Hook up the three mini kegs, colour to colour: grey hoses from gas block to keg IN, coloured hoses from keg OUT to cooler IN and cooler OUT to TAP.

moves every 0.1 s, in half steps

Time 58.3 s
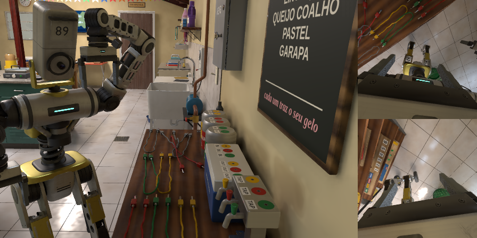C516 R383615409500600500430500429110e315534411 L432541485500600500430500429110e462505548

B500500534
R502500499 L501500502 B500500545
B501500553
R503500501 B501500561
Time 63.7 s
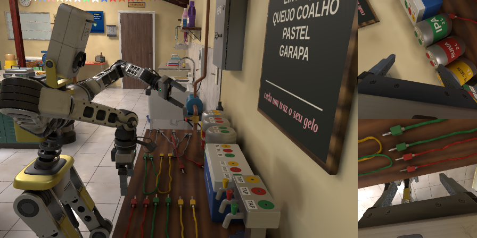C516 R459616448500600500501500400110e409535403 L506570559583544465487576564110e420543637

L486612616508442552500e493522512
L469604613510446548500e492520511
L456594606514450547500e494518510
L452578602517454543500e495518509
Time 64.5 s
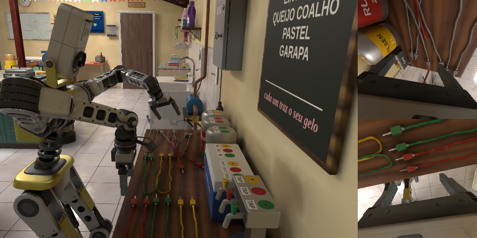C516 R459615448500600500501500400110e409534403 L488601603543586529413531538110e417552641

L464506571522472522500e503508501
L467500563521476521500e503508501
L468496553518478518500e504504498
L471494545515480517500e504502498
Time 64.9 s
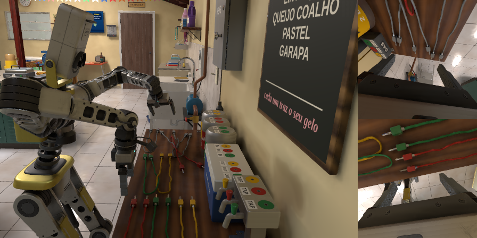C516 R459616448500600500501500400110e409534403 L480601616522585547404512524110e417553642

L471494537514484515500e504502498
L475494530511488513500e502504499
L480494523509490509500e499506503
L486496518505492506500
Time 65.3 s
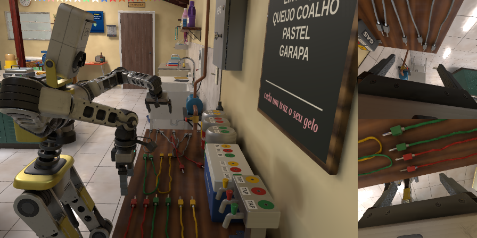C516 R459615448500600500501500400110e409534403 L475600622510583555401502516110e417554642

L492498511504494504500
L494500505
L498500501
hold
hold
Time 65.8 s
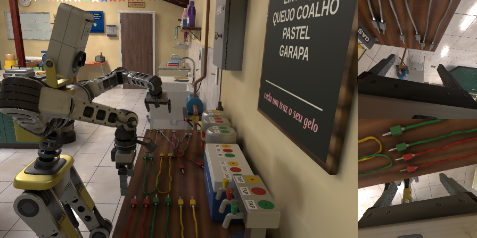C516 R459615448500600500501500400110e409534403 L474600624508582557401500514110e417554642

L512502501500498500495
L525506501501498497479
L545512500499496494500
L565514501500494491480
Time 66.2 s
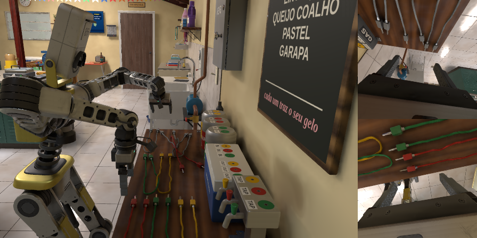C516 R459615448500600500501500400110e409534403 L479601624509582557401502511089e420554640

L582518500499492489500
L592522501498492487480
L595526502500492487500e555502457
L592530501500492487489
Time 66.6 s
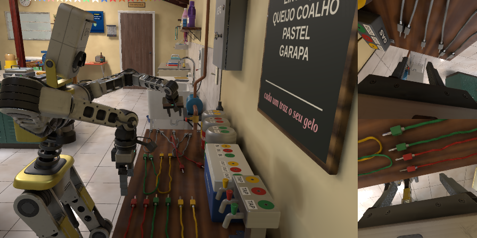C516 R459615448500600500501500400110e409534403 L499606624512581557401511505049e432555632

L583540501500492487500
L570552501499492485500
L552558501500492487500
L536558500499494489500
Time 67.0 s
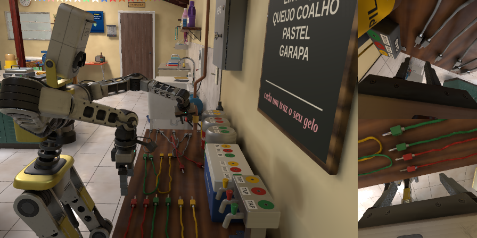C516 R459615448500600500501500400110e409534403 L514617625515580558402520498038e442560623

L521544498498496492500
L511528499499498494497
L504514500501500497497
hold
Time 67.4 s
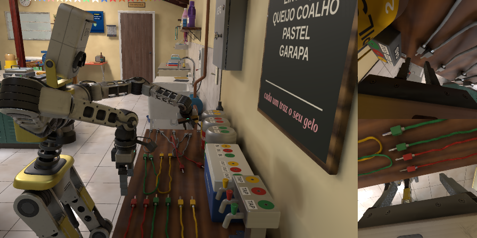C516 R459615448500600500501500400110e409534403 L517624625517579558403524496035e444564621

hold
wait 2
L501502493
L505506484500502500500
L508514471499504498500
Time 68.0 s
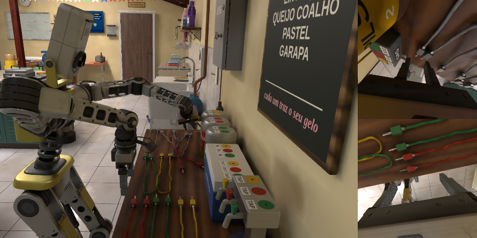C516 R459615448500600500501500400110e409534403 L518625623518579558403524497035e444565620

L509522464499506498500
L506530472e512510483
L504534485500502500500e511510486
L502532495
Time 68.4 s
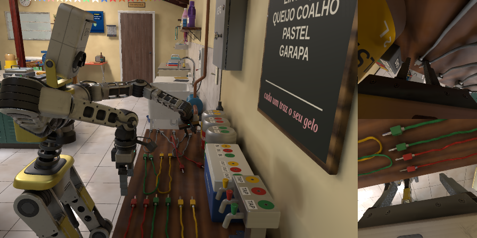C516 R459615448500600500501500400110e409534403 L520631617520579557403525500035e447567617

L497522499
L481510503
L467504505
L474500506
